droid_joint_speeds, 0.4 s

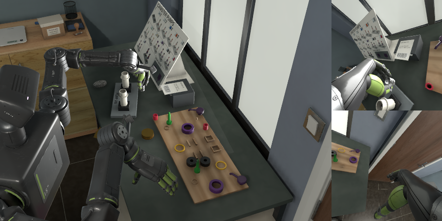R joints 106 19 -76 111 -106 103 -92, 427 -1 281, 0 0 -100, 100 0 0, 96, tips 15 -12 123, 21 106 124, 4 106 125, -13 107 122, -28 104 102. L joints 87 113 -83 112 56 -87 74, 259 644 149, -6 2 -100, -26 -97 0, 16, tips 15 -31 124, 24 -61 126, 6 -62 126, -10 -42 59, -22 -41 53. Torso joints 421. Base. Camera 565 -705 1183, -11 75 -65, 99 15 0

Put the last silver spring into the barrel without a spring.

[0.00, 0.00, 0.00, 0.00, 0.00, 0.00, 0.00, 0.00, 0.000, 0.000, 0.000, 0.000, 0.000, 0.000, 0.000, 0.000, 0.000, 0.000, 0.000, 0.000, 0.000, 0.000, 0.000, 0.06, 0.25, 0.11, -0.43, 0.08, 0.12, -0.60, 0.99, 0.000, 0.000, 0.000, 0.000, 0.000, 0.000, 0.001, 0.002, -0.002, 0.000, -0.002, -0.004, 0.000, 0.000, 0.000, 0.001, 0.000, 0.000, 0.000]
